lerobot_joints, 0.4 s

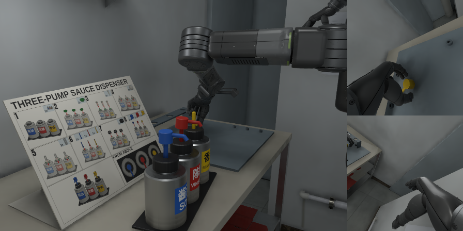R joints -55 144 54 48 138 -65 -31, 631 -316 369, 0 0 -100, 83 56 0, 96, tips 15 -12 123, 21 106 124, 4 106 125, -13 107 122, -28 104 102. L joints 90 49 -115 90 49 -41 48, 570 299 34, 5 21 -98, -97 24 1, 47, tips 15 -16 124, 24 -78 125, 7 -77 125, -10 -40 66, -22 -39 59. Torso joints 332. Base. Camera -547 831 421, 90 -35 -27, -36 -93 0
{"right_j1.pos": -55.2, "right_j2.pos": 144.4, "right_j3.pos": 53.8, "right_j4.pos": 48.2, "right_j5.pos": 138.0, "right_j6.pos": -64.9, "right_j7.pos": -31.2, "right_grip.pos": 100, "right_thumb_x.pos": 15.0, "right_thumb_y.pos": -12.1, "right_thumb_z.pos": 123.1, "right_index_x.pos": 21.1, "right_index_y.pos": 105.7, "right_index_z.pos": 124.2, "right_middle_x.pos": 4.0, "right_middle_y.pos": 106.3, "right_middle_z.pos": 125.3, "right_ring_x.pos": -12.5, "right_ring_y.pos": 106.7, "right_ring_z.pos": 121.6, "right_little_x.pos": -28.2, "right_little_y.pos": 104.4, "right_little_z.pos": 102.2, "left_j1.pos": 90.4, "left_j2.pos": 49.3, "left_j3.pos": -115.5, "left_j4.pos": 90.0, "left_j5.pos": 49.1, "left_j6.pos": -41.5, "left_j7.pos": 48.5, "left_grip.pos": 49, "left_thumb_x.pos": 14.7, "left_thumb_y.pos": -15.7, "left_thumb_z.pos": 124.4, "left_index_x.pos": 24.0, "left_index_y.pos": -77.8, "left_index_z.pos": 125.0, "left_middle_x.pos": 6.8, "left_middle_y.pos": -77.5, "left_middle_z.pos": 125.3, "left_ring_x.pos": -9.7, "left_ring_y.pos": -40.0, "left_ring_z.pos": 66.1, "left_little_x.pos": -21.7, "left_little_y.pos": -39.3, "left_little_z.pos": 59.1, "t1.pos": 332.0, "forward.pos": 0.0, "left.pos": 0.0, "turn_left.pos": 0.0}

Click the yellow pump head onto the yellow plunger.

{"right_j1.pos": -55.2, "right_j2.pos": 144.4, "right_j3.pos": 53.7, "right_j4.pos": 48.2, "right_j5.pos": 138.0, "right_j6.pos": -64.9, "right_j7.pos": -31.2, "right_grip.pos": 100, "right_thumb_x.pos": 14.9, "right_thumb_y.pos": -12.0, "right_thumb_z.pos": 123.1, "right_index_x.pos": 21.1, "right_index_y.pos": 105.6, "right_index_z.pos": 124.3, "right_middle_x.pos": 3.9, "right_middle_y.pos": 106.3, "right_middle_z.pos": 125.3, "right_ring_x.pos": -12.6, "right_ring_y.pos": 106.7, "right_ring_z.pos": 121.6, "right_little_x.pos": -28.2, "right_little_y.pos": 104.3, "right_little_z.pos": 102.2, "left_j1.pos": 89.8, "left_j2.pos": 49.2, "left_j3.pos": -115.4, "left_j4.pos": 89.8, "left_j5.pos": 48.6, "left_j6.pos": -41.1, "left_j7.pos": 48.8, "left_grip.pos": 43, "left_thumb_x.pos": 14.7, "left_thumb_y.pos": -19.7, "left_thumb_z.pos": 124.4, "left_index_x.pos": 24.0, "left_index_y.pos": -74.3, "left_index_z.pos": 125.0, "left_middle_x.pos": 5.8, "left_middle_y.pos": -73.5, "left_middle_z.pos": 125.3, "left_ring_x.pos": -9.7, "left_ring_y.pos": -40.0, "left_ring_z.pos": 66.2, "left_little_x.pos": -21.5, "left_little_y.pos": -39.3, "left_little_z.pos": 59.1, "t1.pos": 332.0, "forward.pos": 0.1, "left.pos": 0.1, "turn_left.pos": 0.0}
